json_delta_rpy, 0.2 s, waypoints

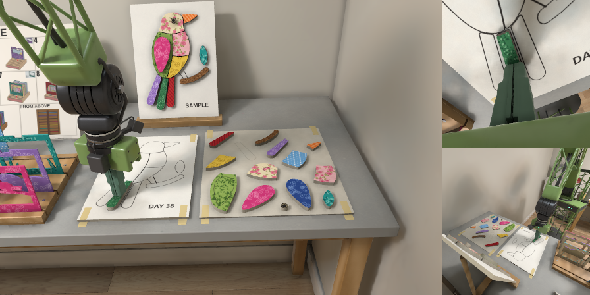R 811 197 8, 0 0 -100, 6 -100 0, 0. Camera 358 -220 503, 77 31 -56, 35 -94 -4

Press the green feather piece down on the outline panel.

{"arm": {"position": {"x": 15.1, "y": -14.5, "z": 12.7}, "rotation": {"roll": 0.0, "pitch": 0.0, "yaw": 4.4}}}
